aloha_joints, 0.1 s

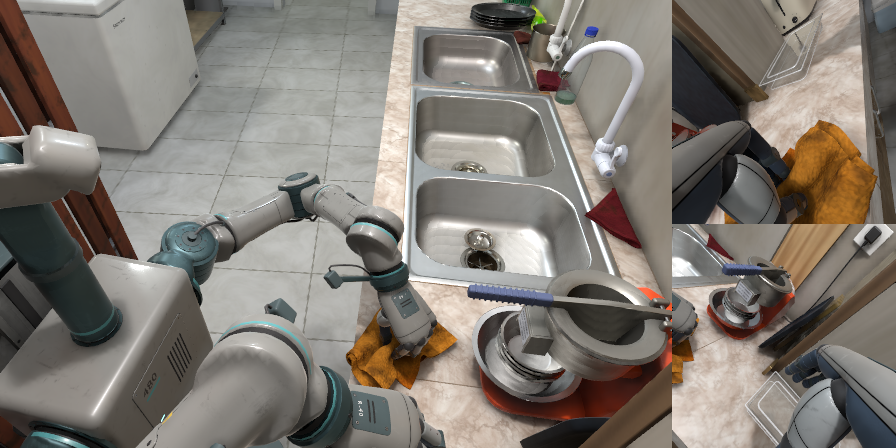R joints 155 43 68 104 87 93 -164, 460 -87 211, -1 0 -100, 97 24 -1, 93, tips 15 -10 122, 21 103 119, 4 105 123, -13 105 119, -28 102 98. L joints 69 63 135 121 59 96 162, 475 136 23, 0 -1 -100, -72 70 -1, 6, tips 20 -26 121, 21 -49 119, 4 -47 123, -13 -48 120, -27 -50 106. Torso joints 593. Camera 454 -268 725, -15 69 -71, 98 22 0
[1.198, 1.092, 2.349, 2.115, 1.032, 1.670, 2.827, 0.07, 0.020, -0.026, 0.121, 0.021, -0.049, 0.119, 0.004, -0.047, 0.123, -0.013, -0.048, 0.120, -0.027, -0.050, 0.106, 2.707, 0.758, 1.186, 1.816, 1.521, 1.616, -2.869, 1.00, 0.015, -0.010, 0.122, 0.021, 0.103, 0.119, 0.004, 0.105, 0.123, -0.013, 0.105, 0.119, -0.028, 0.102, 0.098, 0.593]

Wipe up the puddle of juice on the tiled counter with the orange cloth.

[1.244, 1.277, 2.274, 2.112, 1.213, 1.550, 2.742, 0.00, 0.019, -0.059, 0.107, 0.019, -0.031, 0.111, 0.005, -0.037, 0.117, -0.013, -0.048, 0.120, -0.027, -0.050, 0.106, 2.705, 0.756, 1.185, 1.819, 1.519, 1.612, -2.864, 1.00, 0.015, -0.010, 0.122, 0.021, 0.103, 0.119, 0.004, 0.105, 0.123, -0.013, 0.105, 0.119, -0.028, 0.101, 0.098, 0.595]
